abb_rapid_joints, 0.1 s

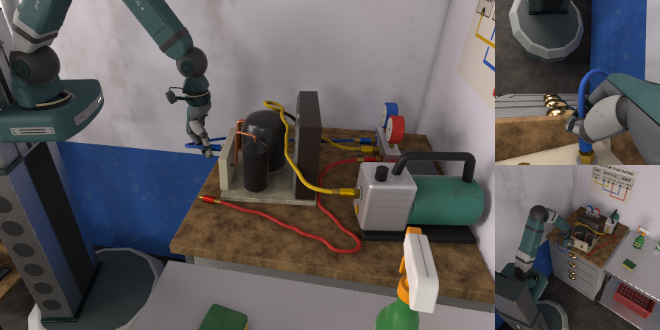R joints 10 29 116 31 -136, 507 -117 272, 41 -50 -76, -42 64 -64, 0, tips 16 43 123, 17 51 125, 7 45 63. Torso joints 680. Base. Camera 613 -918 735, 0 85 -53, 100 -1 -2
MoveAbsJ [10.4,28.7,116.1,30.9,-136.3], vmax, fine, tool0;
g_MoveTo 0.0;
Set_thumb [16.0,42.6,123.4];
Set_index [17.1,50.7,124.8];
Set_middle [6.7,44.9,63.0];
Set_torso [680.0];
Set_base [0.0,0.0,0.0];

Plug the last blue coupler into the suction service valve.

MoveAbsJ [10.4,29.4,114.7,31.5,-136.4], vmax, fine, tool0;
Set_thumb [19.3,71.0,108.6];
Set_index [22.8,21.6,107.8];
Set_base [0.1,0.0,0.0];
